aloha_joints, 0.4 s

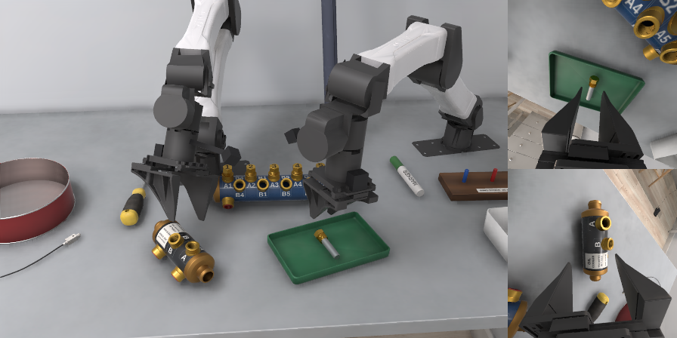R joints -21 -45 154 39 95 117, 288 -359 74, 48 -27 -84, 52 -68 52, 75. L joints 56 51 42 78 94 70, 316 -123 67, 14 -7 -99, -25 96 -10, 34. Camera 999 -386 636, -82 17 -55, 20 98 0
[0.969, 0.898, 0.738, 1.367, 1.644, 1.222, 0.45, -0.358, -0.792, 2.683, 0.676, 1.656, 2.039, 1.00]

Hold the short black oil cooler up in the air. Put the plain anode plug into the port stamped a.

[0.970, 0.903, 0.783, 1.320, 1.649, 1.212, 0.45, -0.404, -0.767, 2.742, 0.565, 1.629, 2.039, 1.00]
